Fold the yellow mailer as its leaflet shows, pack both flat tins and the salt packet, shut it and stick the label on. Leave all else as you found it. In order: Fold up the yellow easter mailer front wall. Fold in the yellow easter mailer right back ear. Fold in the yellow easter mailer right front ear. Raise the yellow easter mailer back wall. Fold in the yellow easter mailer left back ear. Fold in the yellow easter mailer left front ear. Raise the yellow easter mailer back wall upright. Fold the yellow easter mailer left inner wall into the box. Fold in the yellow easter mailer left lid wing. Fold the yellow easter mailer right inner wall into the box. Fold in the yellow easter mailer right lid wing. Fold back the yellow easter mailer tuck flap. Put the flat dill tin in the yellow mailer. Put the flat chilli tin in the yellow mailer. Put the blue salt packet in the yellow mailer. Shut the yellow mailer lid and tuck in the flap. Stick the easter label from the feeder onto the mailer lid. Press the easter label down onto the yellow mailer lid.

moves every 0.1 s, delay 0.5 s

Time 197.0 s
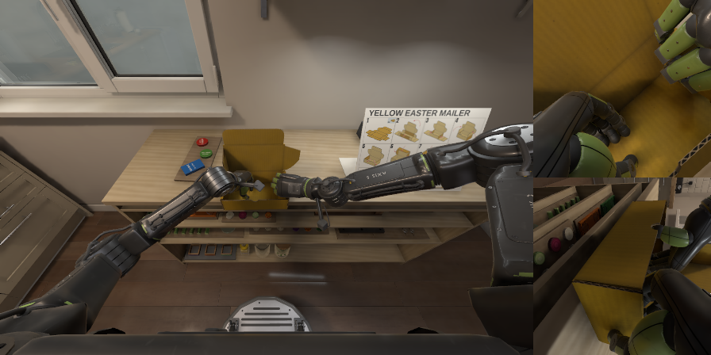C549 R516633350497567574400500496017t516535622i521569625m504565624r488563621l473565609e597550299 L482638346510599500480502402025t516471623i521431625m504431624r488430621l473427609e411609279 E500549

R500498498t501517493i499486496m500494498l500498500 L499509495499500500500
R501496498501500500500t502519493i499485496m500493498 L498516493498499500500
R500495498e503502498 L498518493497499500500
R499494499t501521492i500485496r500499500e503501498 L498518494t501502500
Rt500523490i500484495m500492497r500498500l500498500e501499499 Lt501500500i500502500m500503500
R499495501 Lt501497500i500503500
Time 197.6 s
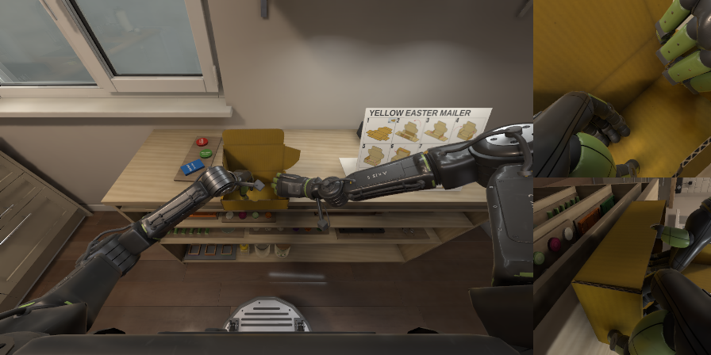C549 R516633349497567574400500496016t516535622i521568626m504564625r488561621l473564609e598550298 L482638346511599501480503402028t515474624i521431625m504430625r488430621l473427609e411609278 E500549

Rt500525489i499483495m500492497 Lt501494500i500504500m500504501
Lt502491499i500504499m500505500
Rt499526488i499482494r500499500 Lt501493499
Lt501496500i500500499m500504501
Lt501499501i500497501
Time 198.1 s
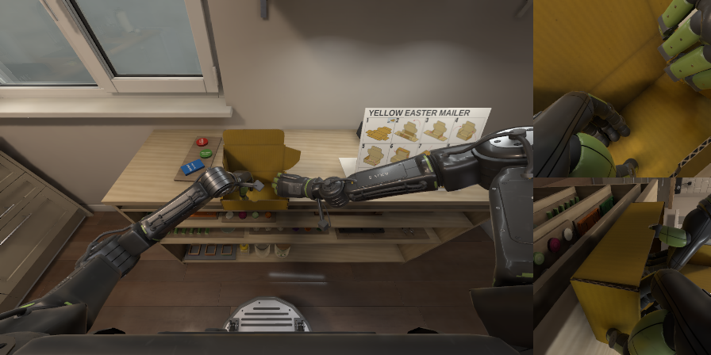C549 R516632349497567574400500496014t518536623i521567625m504563625r488559621l473562609e598550298 L482638346511599501481503402028t514473623i521431625m504428624r488430621l473427609e410609279 E500549

R499495499 Lt501500501
R499493499 Lt501501501m500502501
R499493499 Lt501502501i500498500
R499495499
Rt498526488i499484495m501493498r500499500l499499500 Lt501503501
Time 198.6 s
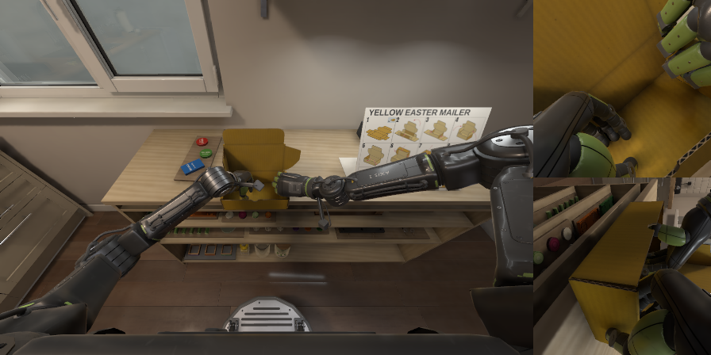C549 R516631349497567574400500496013t519536623i522566625m504562625r488558621l473561609e599550298 L482638346511599500481502402024t514471623i521435624m504429624r488430621l473427609e411609279 E500549

Lt501504501i500499500
hold
R499497499 Lt501502501
Rt497527488 Lt501501501i500501500
Lt501499501i500502500
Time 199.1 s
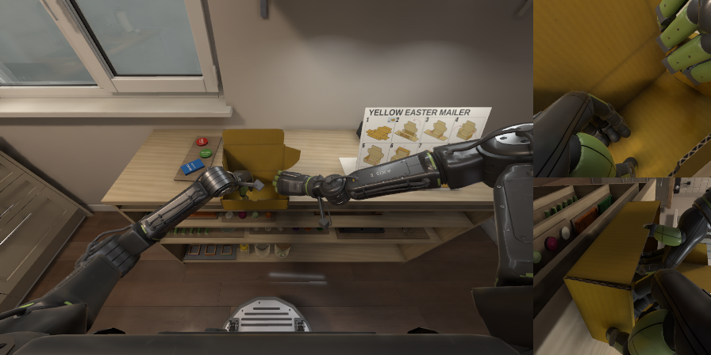C549 R516630349497567574400500496011t518537623i522564625m505560625r488557621l472560609e599549298 L482638346511599500481502402026t514472623i521431625m504430624r488430621l473427609e410609279 E500549

Rt496523489i498485495m500494497
R498501499t495519492i499487497m500495498
R498504499t494516493i499489497m500496498 Lt501501501
R499507499t495515494i500491498m500497499 Lt501502501i500499500
R499511500t495514495i500492498 Lt501503501i500498500
R500513500t496513495i500493498m500498500 Lt501504501m500501501
R500516501t497513496i500494498
R501518501t499513496m500498500
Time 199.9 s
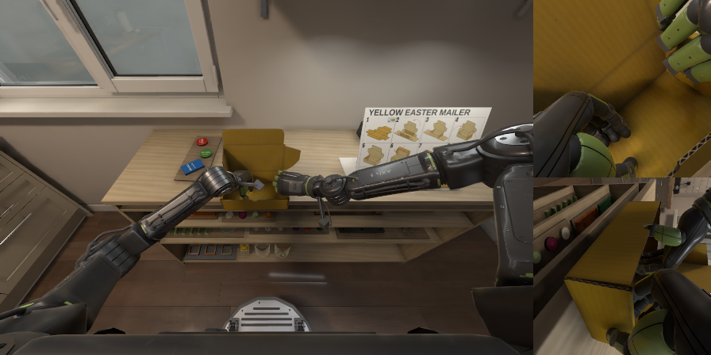C549 R516630349497566575400499496012t517536623i521564626m505560625r488557621l472560609e599549298 L482638346511599500481502402025t514471623i521433625m504429624r488430621l473427609e410609279 E500549

R501518501t502513496m500498499 Lt501502501i500501500m500502501
R502519501t505513496r500499500 Lt501500501i500502500m500503501
R502520500t507514496i500493499
R502517500
Rt508515496 Lt501501501
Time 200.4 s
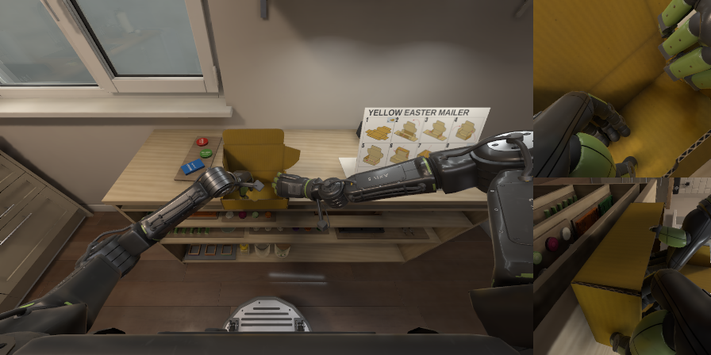C549 R516632350496565576400499496015t510534623i521565625m504561625r488557621l472560609e599552299 L482638346511599501481503402026t515470623i521431625m504429624r488430621l473427609e411609280 E500549

Rt506514496i500490497m500495498r500498499 Lt501503501i500499500m500502501
Lt501504501
R503514499 Lt500505501i500498500
R504516499
R504519499 Lt500504501
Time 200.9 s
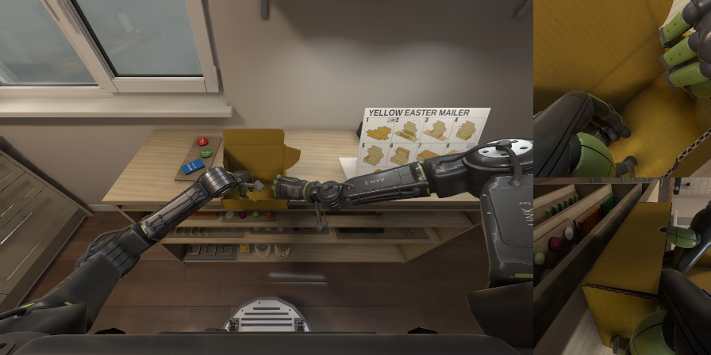C549 R515635350496565576400499496018t510531624i521566626m504562625r487558622l472560609e599556299 L482638346511599501481503402024t515470623i521432625m505428624r488430621l473427609e411609280 E500549

R504520499 Lt501501501i500501500m499503501
Lt501500501i500502500
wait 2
R505514498 Lt501502501
R505510498t506523493i500487497m501493498 Lt501503501i500499500m500503501
R504507498t507531488i500482495m501490497r501496499 Lt501504501m500502501
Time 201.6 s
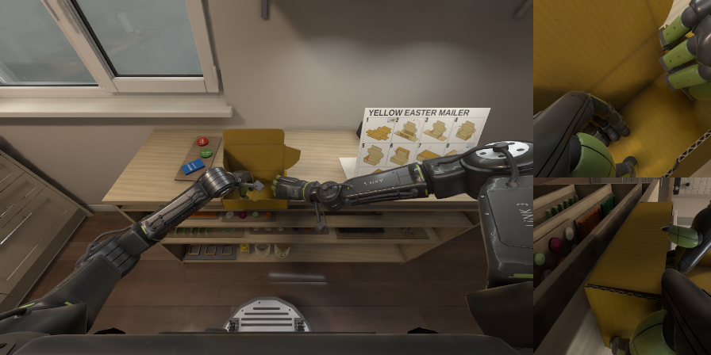C549 R515636351496565576400498496019t510530624i521566625m504562625r487558621l472560609e599557299 L482638346511599501481503402025t515470622i521431625m504428624r488430621l473427609e411610280 E500549

R504504498t507532487i499481494 Lt501504501i500498500
R504501498 L498518496497500501500t501504501
R502497498r500495498 Lt501503501
R500494498499500499500m500492497r500495498l500498500 Lt501500501i500501500m500501501
R499491497i500491497m500493497r500494498 Lt501498501i500503500m500502501
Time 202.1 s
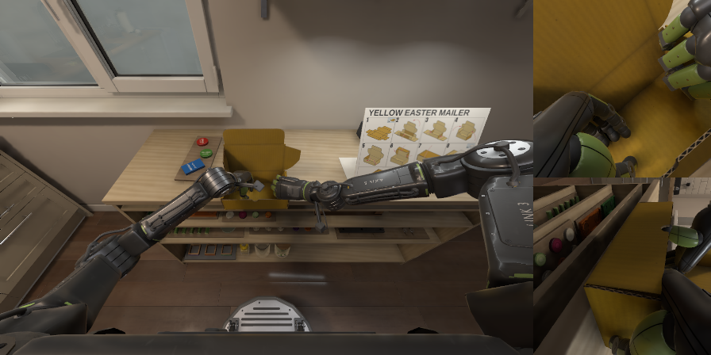C549 R515636350496566575400499496019t511531624i521567626m504563625r487558622l472560609e599556299 L483638346511599501481503402025t515470623i521432625m504429624r488430621l473427609e411609279 E500549

R498489497t502526489m500494498 Lt501496500
R498488498t500526488r501494498l500499500
Rt499526488i500490497m500493497r501493497l500498500 Lt501497500
Rm500492497 Lt501499501i500499500m500501501
Rt498526488l501499500 Lt501500501
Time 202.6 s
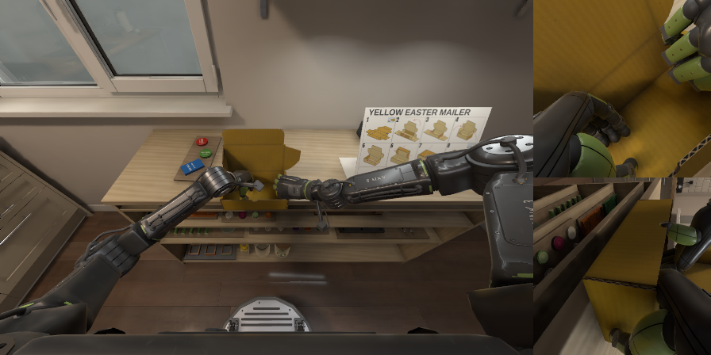C549 R516635350497567574400500496004t515538623i520557623m504557624r487556621l472559609e598553298 L482638345511599500480502402026t514472623i521431625m504430624r488430621l473427609e410609279 E500549

Rl501498499 Lt501501501i500498500
Rt496524489i500492497m501493497 Lm499500501
R499499500502500501500t495520491i500495498m501495497r501494497 Lt501502501
R499503500503500501500t494517493i500497499m500496498l501499500 Lt501500501
R499505500503501500500t494515494i500498499l501500500 Lt501499501i499500500m500501501
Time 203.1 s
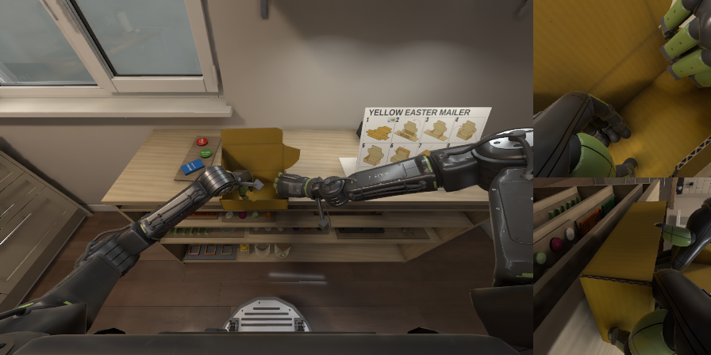C549 R516632349497567574400501496004t516538623i521557624m504557625r487556622l472557610e599551298 L482637346511599500480502402025t514472623i521433625m505430624r488430621l473427609e410609279 E500549

R498505500503501500500t495513495i500498499m500496498r501495498 Lt501498501i500501500
R498508500503500500500t496512495i500499499r500496498
R499510500502500500500t497512496m500497499l499500500
R499513501502500500500t498512496 Lt501501501
R499516501502500500500t498512496i500500501m500498499 Lt501502501i500499500
R500519501502500499500t505513496i499497499r501500500 Lt501504501m500502501
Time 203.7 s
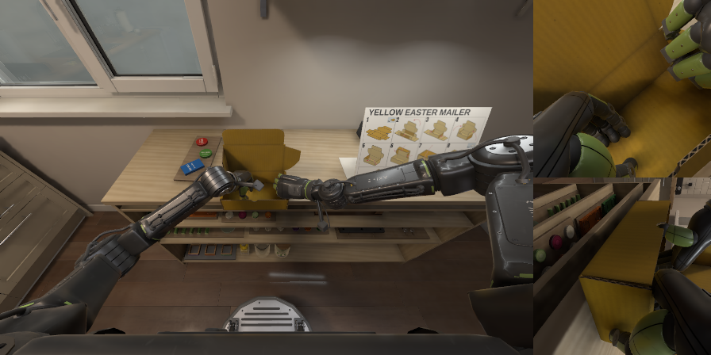C549 R516634350497564577400500496005t513537623i521557624m504557625r488556621l473556609e599555298 L482638346511599500480502402025t514471623i521432625m504429624r488430621l473427609e410609279 E500549

R501521502503499499500 Li500498500
R501521501 Lt501505501
R501521501i500499500 Lt501504501
Rt505513496m500499500 Lt501502501i500501500m500503501
Lt501499501i500503500m500504501
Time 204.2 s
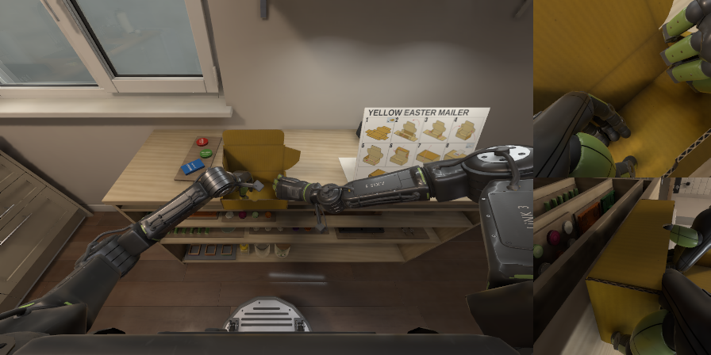C549 R516635351497561579400499497006t510535624i521557624m504556624r487555621l472556609e600559298 L482638346511599501481503402024t515470623i521432625m504428624r488430621l473427609e410609280 E500549

R501519500t504510498 Lt501498501
R501512499501499499500t501503500e500508499
R501505498499499499500t500499500i500501500m500501500r500501500l500501500e499495501 Lt501500501
R500497498498499499500t500497500i500503500m500503500r500504500l500504500e499490501 Lt501502501i500499500m500503501
R500488496496500500500t500495499i500506500m500506500r500506500l500506500 Lt500503501i500498500
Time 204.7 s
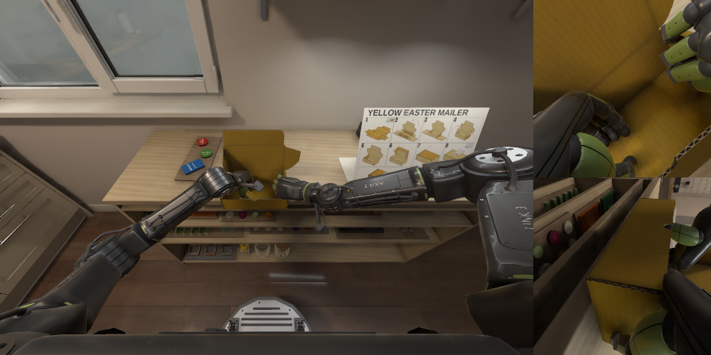C549 R516635352497561579400499497006t511535624i521556624m504556624r488556621l472556609e599560299 L482638347511599501481504402025t515470622i521431625m504428624r488430621l473427609e410610280 E500549

R501480493495501500500t502483499i500518501m500518500r500518501l499516501 Lt500503501
R501474490494503500500t503480500i500519502m500516501l500520500 Lt500504501i500498500
R501471489494505500500t503486500i500516501m500514501l500517500e500467496
R502471489493506500500m500509500r499509500l501511499e502470493 Lm499501501
R509476492491508500500m500505500e505474490
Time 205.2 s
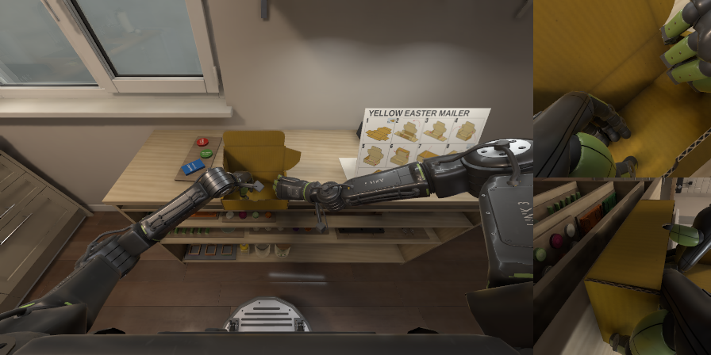C549 R516635350497565576400500497011t511532624i521557624m504557624r488558621l472558609e599553298 L482639346511599501480503402024t515471623i521433625m505429624r488430621l473427609e411609279 E500549

R516481496489511501500m500503500e507477488 Lt501502501
R521486499487512502500e508478487 Lt501501501i500501500
R524489501487512503500e507477486
R525489502487512503500t501500501e504476486
R524489502487513503500e501474487
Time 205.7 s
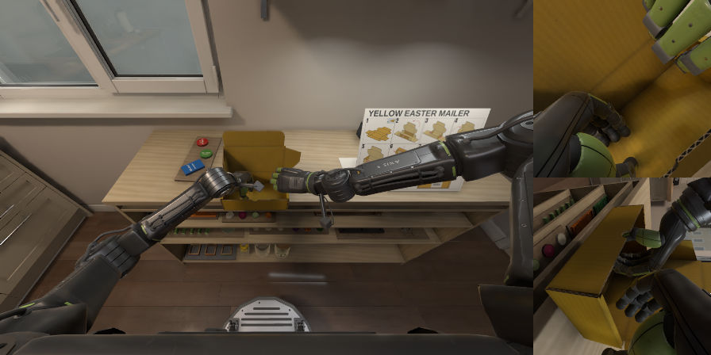C549 R518620344503574567400500504049t514514624i521578625m504577625r488577622l472581609e600537295 L482638346511599501481503402026t515471623i521431625m504430624r488430621l473427609e411609279 E500549

R521491503487513502500e496475490
R517494505487513502500e493480494
R513495507488514502500e494487497 Lt501502501
R511496508489514503500e496493499
R511497508488514503500e498497500
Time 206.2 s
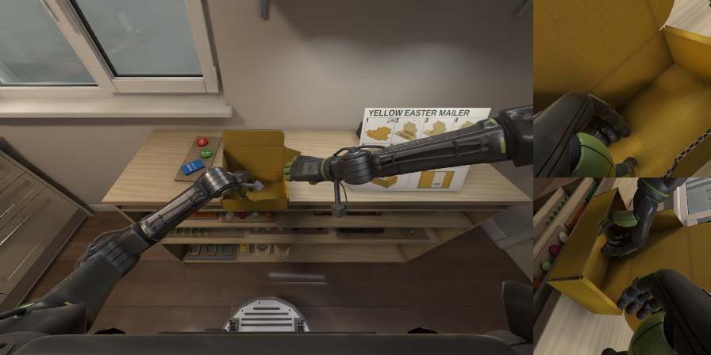C549 R530614343512588547404499526050t514514624i521579625m504579625r487580622l473582609e603525288 L482638346511599501480503402025t514471623i521432625m504429624r488430621l473427609e410609279 E500549

R511497508488514503500e502503500
R511497508488514502500e508511500
R512498508488515502500e510516501
R512498508488515503500e509516501
R511498508489514503500e507516502
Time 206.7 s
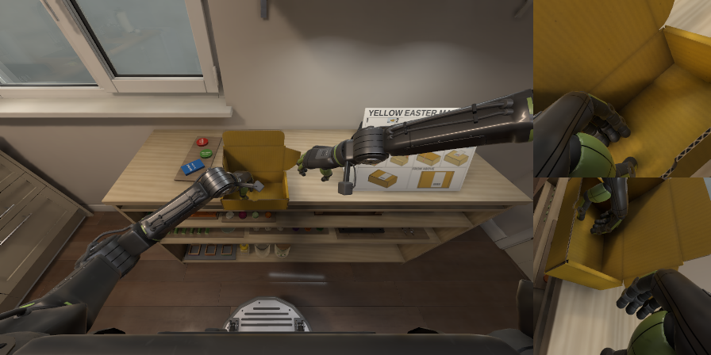C549 R539611345516596523413503549050t515514625i521579625m504579625r487580622l473582609e601519286 L482638346511599501480503402025t514471623i521432625m504429624r488430621l473427609e410609279 E500549

R508499512489513503500e503516506
R504500517489514503500e498518511
R498503524489514503500e491522517
R494505530489514504500e485524521
R492506533489514505500e479522523
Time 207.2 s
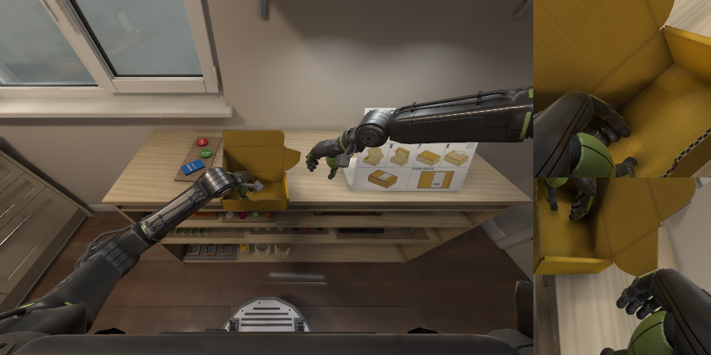C549 R546610348514599497429512569050t515514625i521579625m504579625r487580622l473582609e605526286 L482638346511599501480503402025t514471623i521432625m504429624r488430621l473427609e410609279 E500549

R492505533490514505500
R492506533490513504500
R492505533490513504500
R492506532490514504500
R493505530491513504500
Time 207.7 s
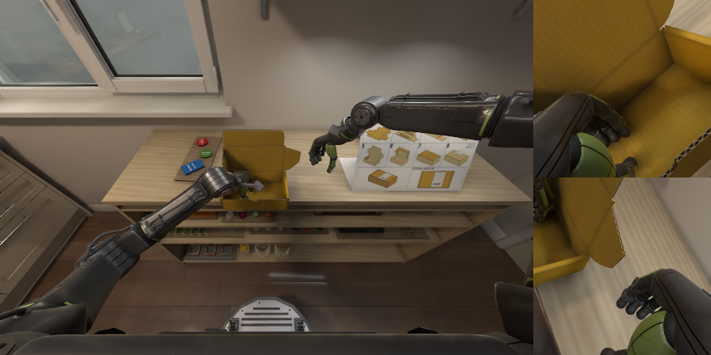C549 R546611359503596474447524582050t515514625i521579625m504579625r487580622l473582609e599537296 L482638346511599501480503402025t514471623i521432625m504429624r488430621l473427609e410609279 E500549

R495503520494508503500
Lm500501501
hold
R501499500501501499500 Lt501502501
hold
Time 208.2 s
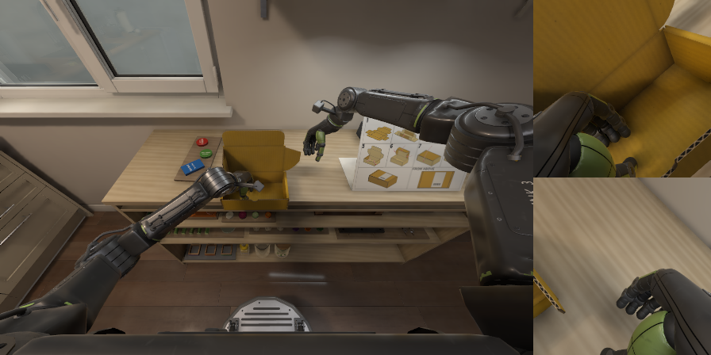C549 R541614375486589456466538586050t515514625i521579625m504579625r487580622l473582609e580549307 L482638346511599501480503402025t514471623i521432625m504429624r488430621l473427609e410609279 E500549

hold
R485504496499503501500
R470508492498506502500e496496502
R466508492496505502500 Lt501501501
R470505495495503501500
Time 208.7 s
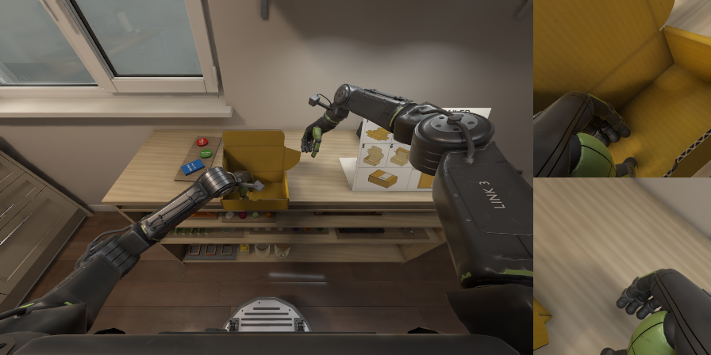C549 R540615378483587454470540587050t515514625i521579625m504579625r487580622l473582609e577550309 L482638346511599500480503402025t514471623i521432625m504430624r488430621l473427609e410609279 E500549

R473505496495502501500
R477504496495501501500
R486502490496501501500
R495501482497500502500
R500500479496500504500
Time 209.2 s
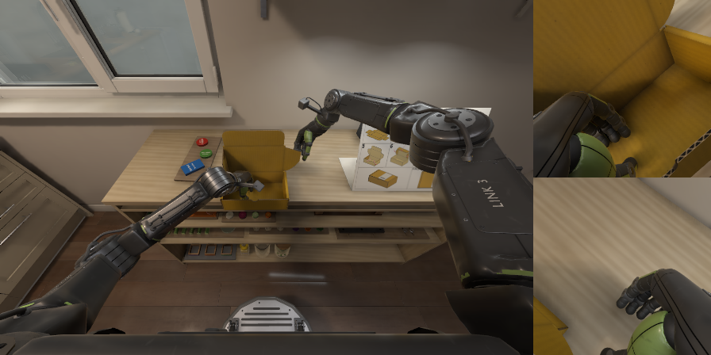C549 R529617375478585451475543587050t515514625i521579625m504579625r487580622l473582609e573550310 L482638346511599500480503402025t514471623i521432625m504430624r488430621l473427609e411609279 E500549

R498500479494499506500
R492499481494496507500e508501498
R486497482495493506500t501493500
R482494484499490504500t502492500
R481493487501489503500t503491500
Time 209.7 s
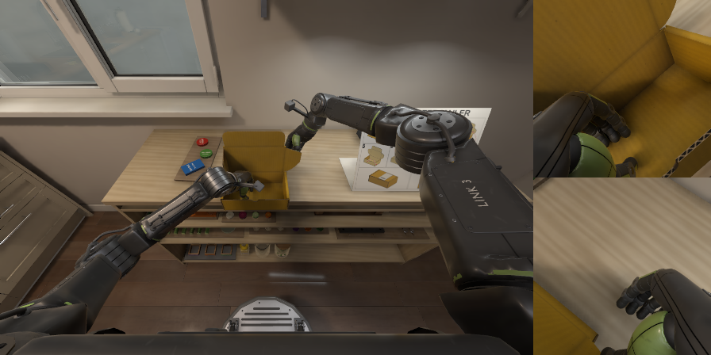C549 R521619369475580446475549584048t515516625i521579625m504579625r487580622l473582609e574551309 L483638346511599500480503402025t514471623i521432625m504430624r488430621l473427609e411609279 E500549

R487495492502492502500t504493500
hold
Rt505498501
Rt505500501
R499499500500501500500t503505501i500495500m500495500r500495500l500494500
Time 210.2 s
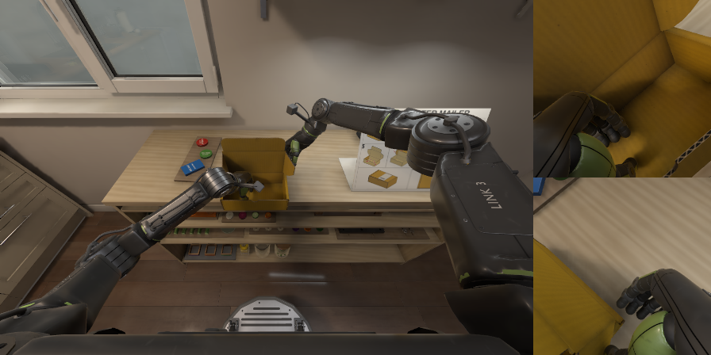C549 R515617360474574438461551577049t512515624i521579625m504579625r487580622l473582609e576551309 L482639345511599500480502402025t514471623i521432625m504430624r488430621l473427609e410609279 E500549

R497498499502504501500t502506500
R496496498505507501500t501505500m500495500r500495500l500494500
R496495498506508502500t501505500i500495500m500495500r500495500l500495500
R496495498506509502500t501505500i500495500m500495500r500494500l500494500
R495496497506509502500t502505500m500495500r500494500l500495500
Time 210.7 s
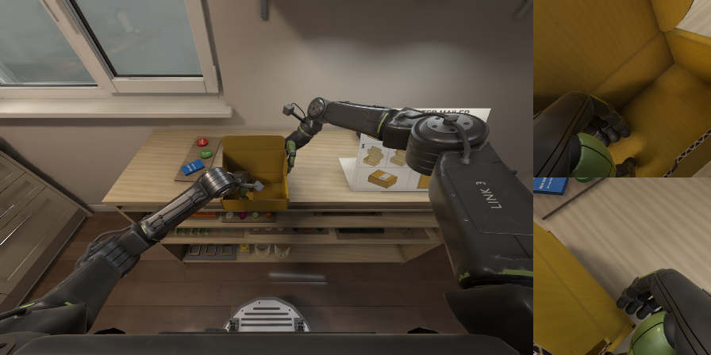C549 R513617359476574437456549575053t514511624i521579625m504579625r487580622l473582609e576551309 L482639346511599500480502402025t514471623i521432625m504430624r488430621l473427609e410609279 E500549

R494495497507508502500t502500500i501500500m500495500r500494500l500495500
R494495498507506502500m500495500r500494500l500495500e508485494
R495496500508504502500t503504500i500498500m500500499r500497500l500497500
R495497501508503502500t503512498i500495499m500500499
R495497501508503502500t504518497i499492498m500499499
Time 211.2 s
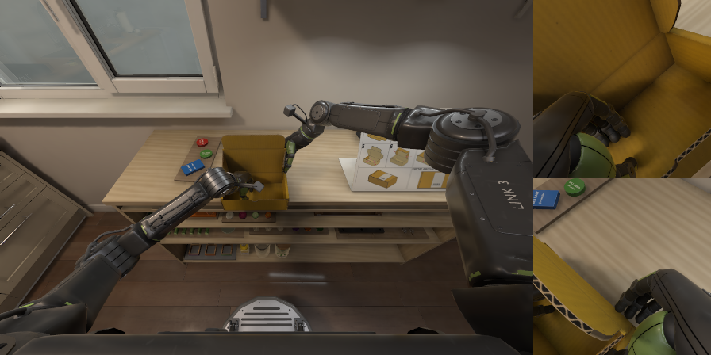C549 R512615358466579448466541584040t513517624i521571625m504571625r487571622l472572609e584546306 L482639346511599500480502402025t514471623i521432625m504430624r488430621l473427609e410609279 E500549

R495497501508504502500m500498499
R495497501508504502500t501511498i500492498m500496499r500498500l500498500
R497497501507504503500t500502500i500494499m500497500r500497500l500497500
R498497501506504504500t499499501e503493497
R499498501506504504500t500497501i500498500m500500501
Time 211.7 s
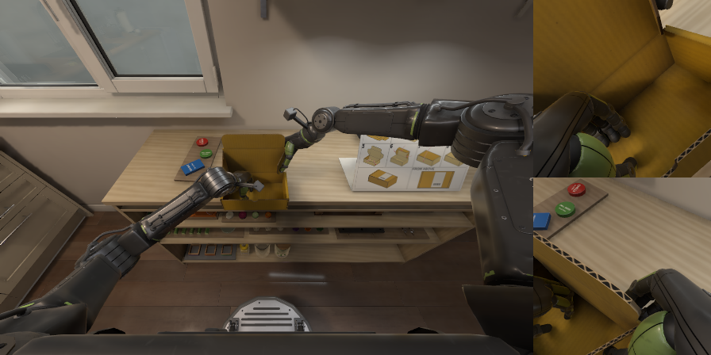C549 R509613359459583463472527592033t514521624i521569625m504568625r487565622l472567609e587540303 L482639346511599500480502402025t514471623i521432625m504429624r488430621l473427609e410609279 E500549

R499498500506504504500e502493497
R499499500504503504500t501502500i500498501m500498501r500497500l500498500
R499499501503502503500m500498500
Rt501504500l500498500
R498500500t501505499i500497499m500498499r500497500l500497500
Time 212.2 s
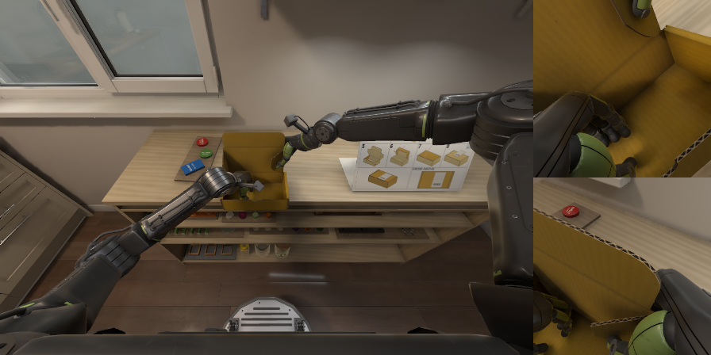C549 R508612359452585478478513597022t514528623i521564624m504564624r487563622l472564609e588535301 L482639346511599500480502402025t514471623i521432625m504429624r488430621l473427609e411609279 E500549

Rt502505499i500497499m500498500
Ri500496499m500498500
Rt501505499r500498499l500499500
Rt501506499i500496499m500498500
Rt501507499i500495499r501498499
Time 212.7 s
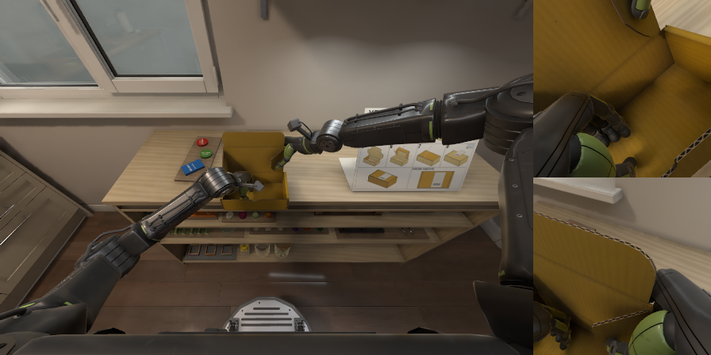C549 R507611360447583485482506598021t513527624i521563625m504563625r487560622l472562609e588532301 L482639346511599500480503402025t514471623i521432625m504429624r488430621l473427609e410609279 E500549

hold
Rt501507499i500494499m500497499l500498500
Rt500506499i500494499m500497499
Rt500506499m500497499l500498500
Ri500494499m500497500l500498500
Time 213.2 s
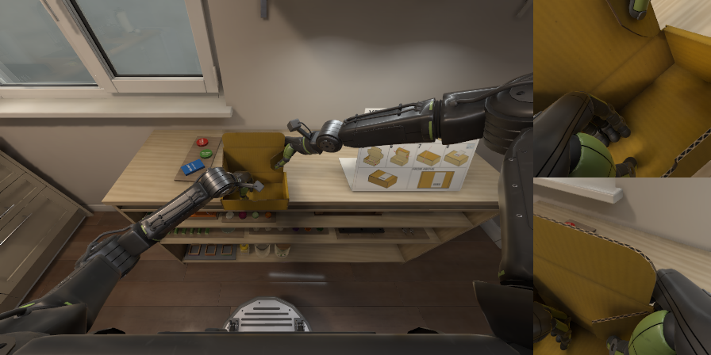C549 R507612360447583485482506598017t514529623i521561625m504561625r487558622l472559609e588532301 L482639346511599500480503402025t514471623i521432625m504429624r488430621l473427609e410609279 E500549

Rt500505499m500497500l500498500
Ri500494498m500497499l500498500
Rt499506499i500494498m500496499l500498500
Rl500498500
Rt499506498i500494498
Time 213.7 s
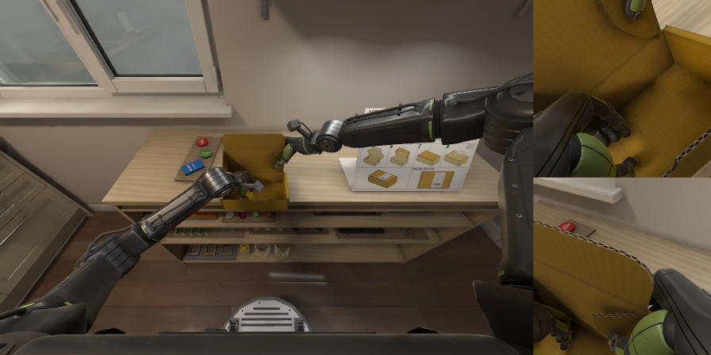C549 R507612360447583485482506598010t514533623i521559625m504558624r488556621l472557609e588532301 L482639346511599500480503402025t514471623i521432625m504429624r488430621l473427609e411609279 E500549

Rt499507498
Rt499507498i499493498m501497499
Rt500506498i499494498
R501500501498499498500t500502499i500498499m500499499
R501501500496497496500t500499500i501501500m499501500r500501500l500501500e503509501
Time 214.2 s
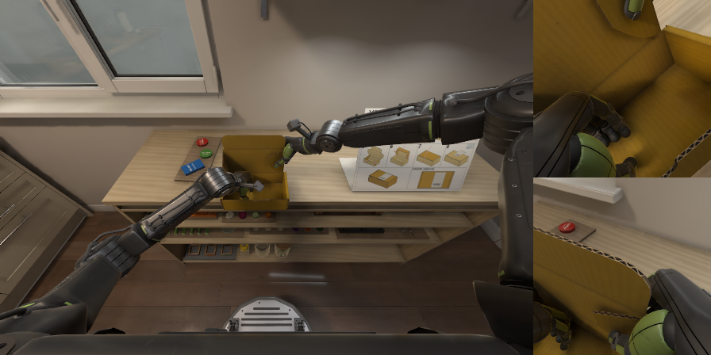C549 R507612360447583485482506598005t514536623i521556625m504556625r488556621l472554609e588532301 L482639346511599500480503402025t514471623i521432625m504429624r488430621l473427609e411609279 E500549

R500501499494496496500t500497500i501503500m499503500r500503500l500503500
R500501498494496496500t500495500i500505500m500505500r500506500l500506500
R501502499493496495500t500483501i500512500m500514500r500515500l500522500
R502503499492495495500t501474500i500520500m500522500r500520501l499523501
R502503499491495497500t502473499i499522499m501519499
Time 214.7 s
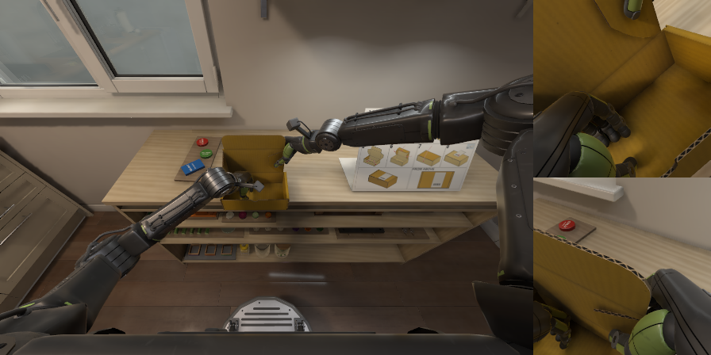C549 R508612360449584482480509598006t514536623i521557625m504556625r488556621l472554609e589534301 L483639346511599500480503402025t514471623i521432625m504429624r488430621l473427609e411609279 E500549

R503503500491496498500t502479498i499515499m501513500r500512500l501512499
R503503501491497497500t501494499i499504500m500504500
R504503501490496497500t500505501
R505503502492496498500t500509501
R507503503495496499500t500507501
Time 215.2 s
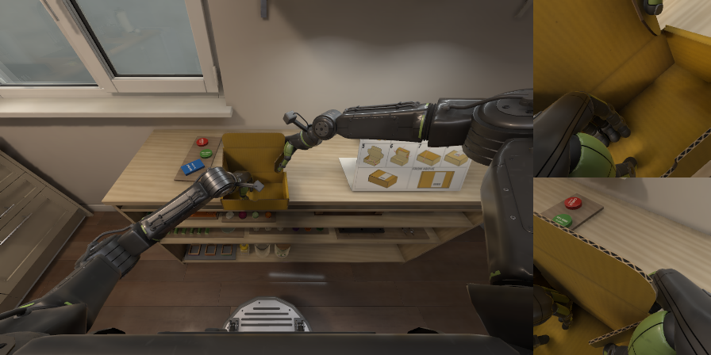C549 R509613358458584466473524593053t515510624i522578625m504578625r488576622l471578610e589541303 L482638346511599500480503402025t514471623i521432625m504429624r488430621l473427609e411609279 E500549

R508502503496495500500i500499500
R508502503496495500500
R506502502497497500500t500501500
R504500501498498500500t500502500
R511495502e504495497
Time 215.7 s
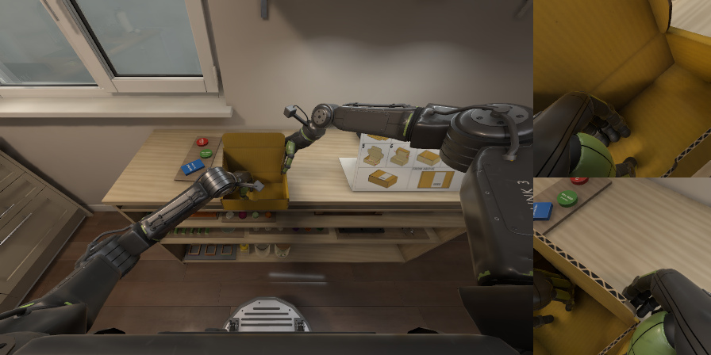C549 R512614358464579451468539586059t515509624i521582625m504582625r488582621l473584609e585546305 L482638346511599500480503402025t514471623i521432625m504429624r488430621l473427609e411609279 E500549

R520489503
R526485504
R525483504
R519472502
R511459499
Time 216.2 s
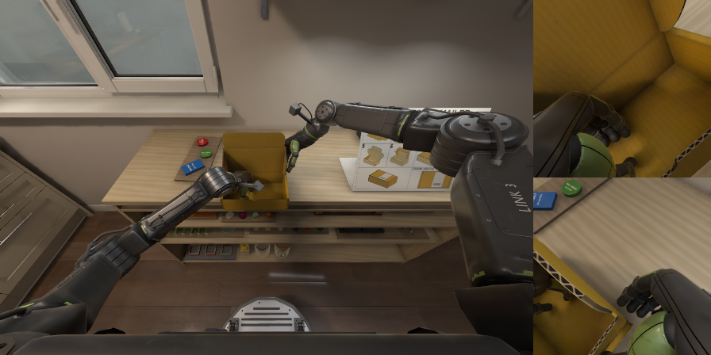C549 R516614359467577445463543582056t515511624i521582625m504582625r488582621l473584609e585548306 L482638346511599500480503402025t514471623i521432625m504429624r488430621l473427609e411609279 E500549

R507452497e506475492
R506453497e504475492
R500462498504503500500
R492473498509506501500
R487480498513508502500
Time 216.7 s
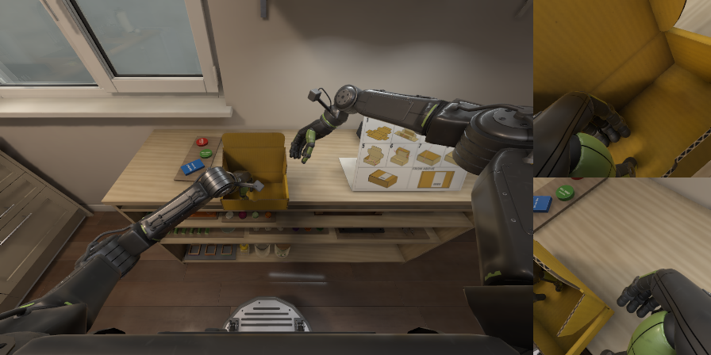C549 R527600360467577445463543583055t515512624i521582625m504582625r488582621l473584609e591543302 L482638346511599500480502402025t514471623i521432625m504429624r488430621l473427609e410609279 E500549

R485483498514508503500
R484484498514508503500
R483484498514509503500e506479486
R483484498514509503500
R483485497515508502500
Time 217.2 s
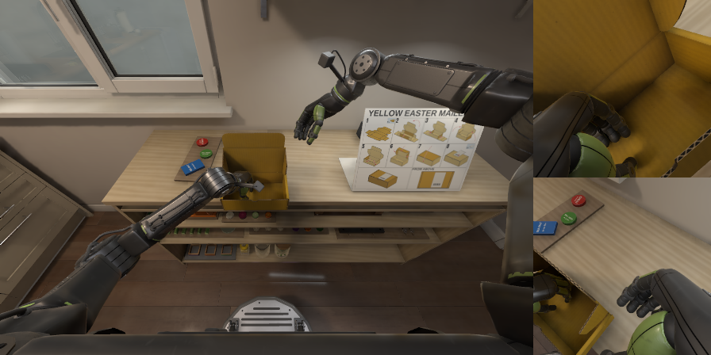C549 R526583359462582458469532590055t515512624i521582625m504582625r488582621l473584609e597532296 L482639346511599500480503402025t514471623i521432625m504429624r488430621l473427609e410609279 E500549

R484485497514508502500
R483485497514509503500e493477490
R483486498514509503500e494484494
R484486498513508503500
R489490500509505502500
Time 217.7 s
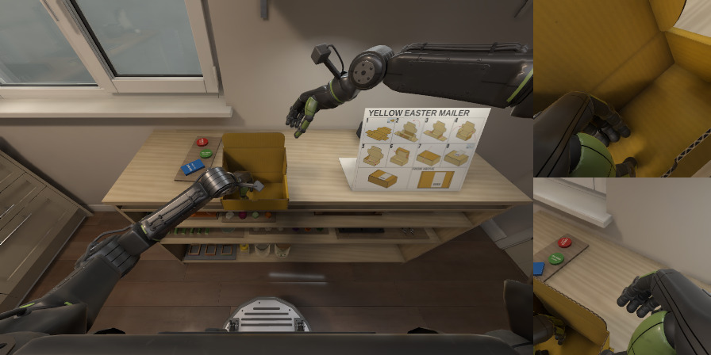C549 R517574359454588488483504598055t515512624i521582625m504582625r488582621l473584609e599521289 L482639346511599500480503402025t514471623i521432625m504429624r488430621l473427609e410609279 E500549

hold
hold
R500500501 Lt501501501m500502501
R498501501t500505500i500495500m500495500r500495500l500494500
R489511499499501500500
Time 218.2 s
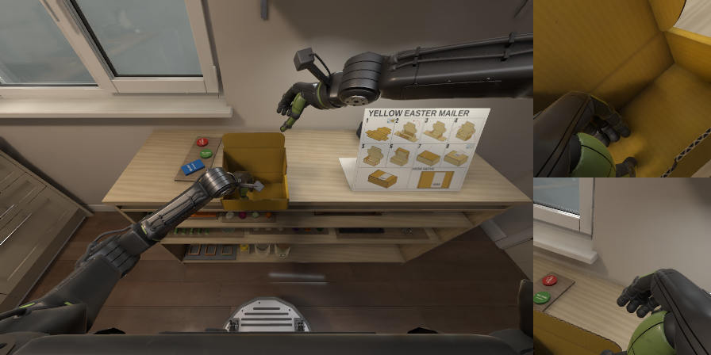C549 R510567359450585515497481598055t515512624i521582625m504582625r488582621l473584609e597514286 L482639346511599501480503402025t514471623i521432625m504429624r488430621l473427609e411609279 E500549

R479524498497502500500t500505500i500495500l500494500e485507516
R481528499t500504500i500495500m500495500r500495500l500494500e486510516
R490525501t500504500i500495500m500495500r499495500l500494500
R497523502499500500500t500504500i500495500l500494500
R500520502t500504500i500495500m500495500r500495500l500495500
R500513501t500504500i500495500m500495500r500495500l500495500
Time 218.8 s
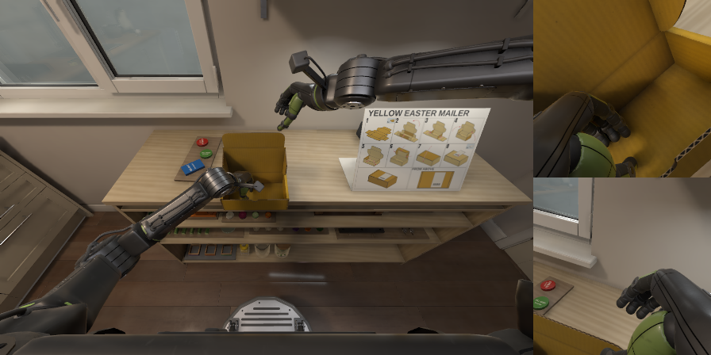C549 R507570358450585515498481598047t515516624i521578625m504578625r488578621l473579609e593516290 L482639346511599501480503402025t514471623i521432625m504429624r488430621l473427609e410609279 E500549

Rt499504500i500495500m500495500r500495500l500495500
Rt499504500i500495500m500495500r500495500l500495500
Rt500504500i500495500m500495500r500495500l500495500
Rt500505500i500495500m500495500r500495500l500495500
Rt500505500i500495500m500495500r500495500l500496500
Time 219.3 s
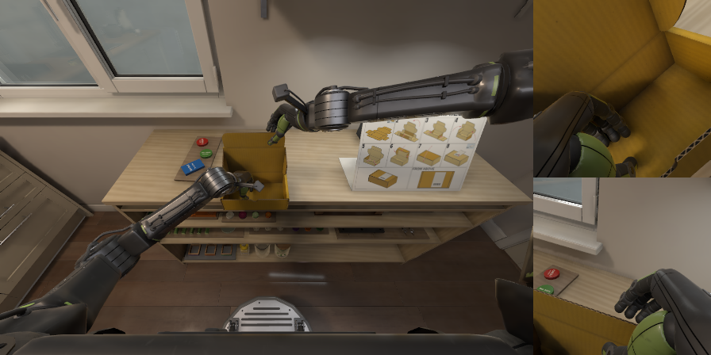C549 R503583358450585514499484599035t516521624i521570625m504571625r487571621l473571609e592522295 L482638346511599500480503402025t515471623i521432625m504429624r488430621l473427609e411609279 E500549

Rt500505500i500495500m500495500r500495500l500496500
R500500501501500500500t500505500i500494500m500495500r500495500l500496500
R500502499506500500500t500505500i500494500m500495500r500495500l500496500
R500503497513500500500t500505500i500494500m500495500r500495500l500496500
R500504495516500500500t500505500i500499500m500495500r500495500l500496500e510524504
